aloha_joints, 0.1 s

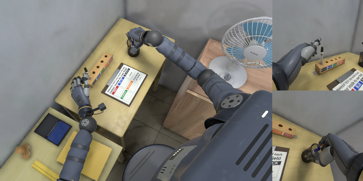R joints 29 38 -16 98 21 -70 22, 636 -361 119, 21 -12 -97, 97 -9 22, 9, tips 18 29 107, 18 62 108, 6 44 74, -10 40 66, -21 40 60. L joints 40 26 -67 93 -34 -29 123, 619 -35 103, 46 -70 -54, -83 -13 -54, 0, tips 65 -96 79, 23 -69 99, 5 -72 105, -12 -67 99, -31 -60 85. Torso joints 641. Base. Camera 192 112 869, 28 -34 -90, -72 -70 4
[0.702, 0.459, -1.177, 1.626, -0.594, -0.513, 2.144, 0.00, 0.065, -0.096, 0.079, 0.023, -0.069, 0.099, 0.005, -0.072, 0.105, -0.012, -0.067, 0.099, -0.031, -0.060, 0.085, 0.510, 0.671, -0.285, 1.711, 0.372, -1.225, 0.389, 0.09, 0.018, 0.029, 0.107, 0.018, 0.062, 0.108, 0.006, 0.044, 0.074, -0.010, 0.040, 0.066, -0.021, 0.040, 0.060, 0.641, 0.000, 0.000, 0.000]

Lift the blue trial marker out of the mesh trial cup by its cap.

[0.701, 0.459, -1.177, 1.626, -0.594, -0.513, 2.144, 0.00, 0.064, -0.096, 0.080, 0.023, -0.070, 0.099, 0.005, -0.072, 0.105, -0.013, -0.067, 0.100, -0.031, -0.060, 0.085, 0.505, 0.667, -0.287, 1.702, 0.366, -1.210, 0.389, 0.03, 0.017, 0.033, 0.107, 0.018, 0.057, 0.108, 0.006, 0.044, 0.073, -0.010, 0.040, 0.066, -0.021, 0.040, 0.059, 0.641, 0.000, 0.000, 0.000]
